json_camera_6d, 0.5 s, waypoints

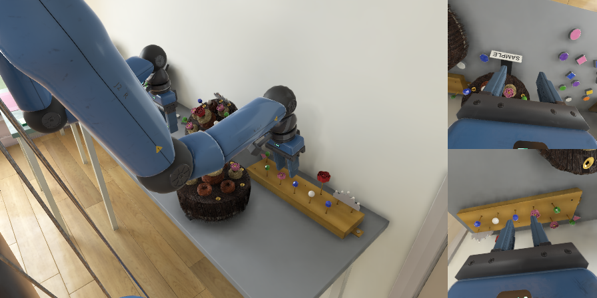R 175 53 839, 22 72 66, -64 -40 65, 35. L -186 -81 1004, 7 81 58, -64 -41 65, 63. Camera 620, -2 -84 -54
{"right": {"position": [0.175, 0.053, 0.839], "rotation": [-0.735, 0.566, -0.373, -0.642, -0.403, 0.653], "gripper": 0.035}, "left": {"position": [-0.186, -0.081, 1.004], "rotation": [-0.767, 0.417, -0.488, -0.638, -0.407, 0.654], "gripper": 0.063}}

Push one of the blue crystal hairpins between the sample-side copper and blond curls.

{"right": {"position": [0.208, 0.093, 0.864], "rotation": [-0.734, 0.569, -0.370, -0.641, -0.401, 0.654], "gripper": 0.035}, "left": {"position": [-0.187, -0.081, 1.004], "rotation": [-0.767, 0.416, -0.488, -0.637, -0.408, 0.654], "gripper": 0.063}}
